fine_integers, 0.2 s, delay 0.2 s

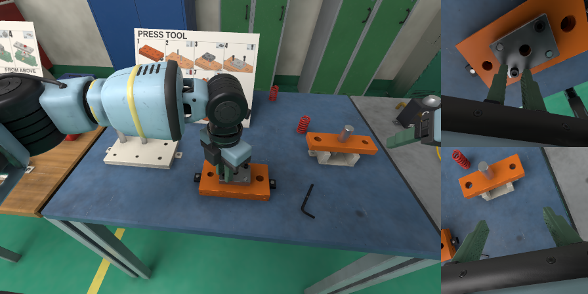R 489 -326 201, 54 -7 -84, -13 -99 0, 80. L 487 35 64, 0 -1 -100, -64 -77 0, 21. Base. Head 7 46. Camera 196 10 457, 69 8 -72, 12 -99 0
48914,-32618,20133,29723,-2003,8780,7995,48750,3497,6432,29460,-10735,94,2067,0,0,0,1197,7978

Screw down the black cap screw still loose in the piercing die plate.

48912,-32621,20133,29723,-2004,8779,7995,48743,3492,6441,31207,-3206,119,2067,-17,11,-2,1177,7974
